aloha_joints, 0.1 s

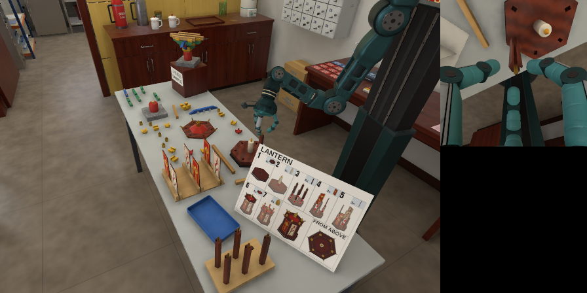R joints 27 8 109 37 -99 121, 427 -103 220, -1 -1 -100, -72 -70 1, 41, tips 0 -29 152, 24 14 152, -25 14 152. Torso joints 842. Base. Camera 862 792 896, -20 -75 -62, -97 24 2
[0.467, 0.145, 1.897, 0.652, -1.735, 2.117, 0.27, 0.000, -0.029, 0.152, 0.024, 0.014, 0.152, -0.025, 0.014, 0.152, 0.842, 0.000, 0.000, 0.000]

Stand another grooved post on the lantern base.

[0.384, 0.206, 1.895, 0.604, -1.699, 2.272, 0.40, 0.000, -0.038, 0.152, 0.033, 0.019, 0.152, -0.033, 0.019, 0.152, 0.842, 0.000, 0.000, 0.000]
